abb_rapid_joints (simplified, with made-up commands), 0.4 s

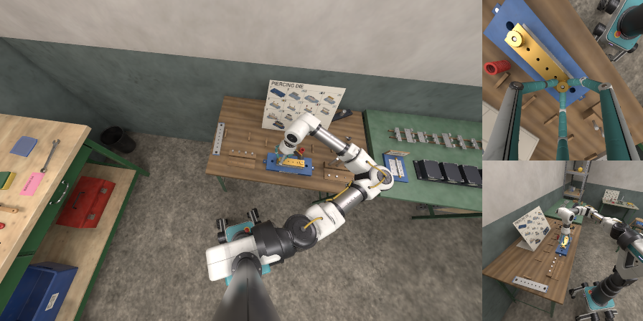R joints 83 79 -69 116 -89 98 134, 421 -337 70, -1 0 -100, 11 99 0, 21, tips 0 -17 199, 15 9 199, -14 9 200. Torso joints 260. Base. Camera 134 -25 939, 36 -9 -93, -26 -97 0
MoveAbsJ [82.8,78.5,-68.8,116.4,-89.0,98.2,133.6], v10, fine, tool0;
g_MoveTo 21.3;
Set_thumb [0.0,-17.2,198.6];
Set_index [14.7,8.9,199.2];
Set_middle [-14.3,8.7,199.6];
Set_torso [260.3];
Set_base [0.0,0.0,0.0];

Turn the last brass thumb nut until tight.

MoveAbsJ [85.7,79.0,-71.5,116.5,-88.4,97.6,161.0], v30, fine, tool0;
g_MoveTo 22.0;
Set_thumb [0.0,-18.0,198.5];
Set_index [16.0,9.1,199.3];
Set_middle [-15.3,9.1,199.6];
Set_torso [258.5];
Set_base [0.0,-0.2,0.0];
